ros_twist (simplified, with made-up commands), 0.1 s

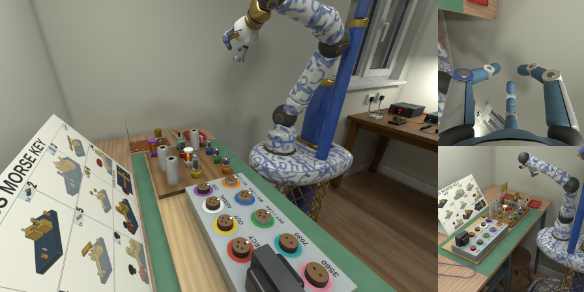R 323 -25 433, -6 -85 -53, -14 -52 84, 33, tips 0 -29 145, 19 11 145, -19 11 145. Base. Camera 698 700 434, -36 -82 -44, -92 39 1

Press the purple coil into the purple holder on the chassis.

twist: {linear: {x: 0.055, y: 0.006, z: -0.080}, angular: {x: 0.77, y: -0.31, z: 0.39}}
gripper: {position: 0.005}
thumb: {thumb_x: 0.000, thumb_y: 0.000, thumb_z: 0.000}
index: {index_x: 0.022, index_y: 0.014, index_z: 0.003}
middle: {middle_x: -0.024, middle_y: 0.013, middle_z: 0.003}
cmd_vel: {linear: {x: 0.000, y: 0.000}, angular: {z: 0.00}}
